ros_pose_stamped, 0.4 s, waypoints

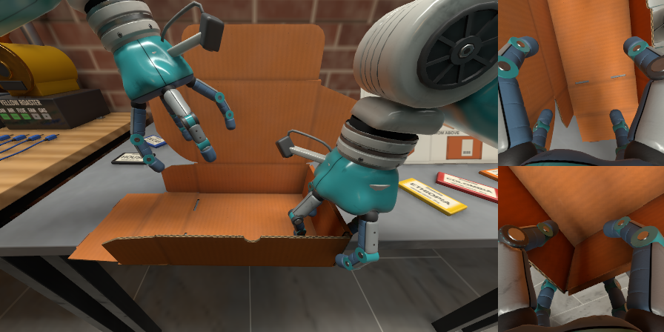R 317 -111 834, 0 7 -100, 17 -98 -7, 64, tips 0 -39 123, 38 0 123, 0 39 123, -39 0 123. L 396 81 937, 3 -34 -94, -85 -50 16, 107, tips 0 60 123, 60 0 123, 0 -60 123, -61 0 123. Base. Head 0 33. Camera 166 0 1044, 84 0 -54, 0 -100 0
right_pose: {position: {x: 0.3165, y: -0.1108, z: 0.8340}, orientation: {x: -0.995, y: -0.087, z: -0.002, w: 0.037}}
right_gripper: {position: 0.0643}
right_thumb: {thumb_x: 0.0000, thumb_y: -0.0387, thumb_z: 0.1234}
right_index: {index_x: 0.0384, index_y: 0.0000, index_z: 0.1232}
right_middle: {middle_x: 0.0000, middle_y: 0.0389, middle_z: 0.1228}
right_ring: {ring_x: -0.0386, ring_y: 0.0000, ring_z: 0.1231}
left_pose: {position: {x: 0.3961, y: 0.0808, z: 0.9371}, orientation: {x: 0.862, y: -0.477, z: 0.097, w: 0.144}}
left_gripper: {position: 0.1074}
left_thumb: {thumb_x: 0.0000, thumb_y: 0.0604, thumb_z: 0.1228}
left_index: {index_x: 0.0604, index_y: 0.0000, index_z: 0.1229}
left_middle: {middle_x: 0.0000, middle_y: -0.0604, middle_z: 0.1234}
left_ring: {ring_x: -0.0613, ring_y: 0.0000, ring_z: 0.1233}
base: {forward: 0.0000, left: 0.0000, turn_left: 0.000}
head: {pan: 0.001, tilt: 0.574}

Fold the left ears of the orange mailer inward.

right_pose: {position: {x: 0.3285, y: -0.0999, z: 0.8996}, orientation: {x: -0.980, y: -0.178, z: -0.021, w: 0.084}}
right_gripper: {position: 0.0646}
right_thumb: {thumb_x: 0.0000, thumb_y: -0.0389, thumb_z: 0.1235}
right_index: {index_x: 0.0380, index_y: 0.0000, index_z: 0.1231}
right_middle: {middle_x: 0.0000, middle_y: 0.0391, middle_z: 0.1227}
right_ring: {ring_x: -0.0381, ring_y: 0.0000, ring_z: 0.1230}
left_pose: {position: {x: 0.3895, y: 0.1441, z: 0.9262}, orientation: {x: 0.780, y: -0.580, z: 0.152, w: 0.178}}
left_gripper: {position: 0.1076}
left_thumb: {thumb_x: 0.0000, thumb_y: 0.0606, thumb_z: 0.1228}
left_index: {index_x: 0.0605, index_y: 0.0000, index_z: 0.1228}
left_middle: {middle_x: 0.0000, middle_y: -0.0606, middle_z: 0.1233}
left_ring: {ring_x: -0.0611, ring_y: 0.0000, ring_z: 0.1234}
base: {forward: 0.0002, left: 0.0000, turn_left: 0.000}
head: {pan: -0.001, tilt: 0.574}
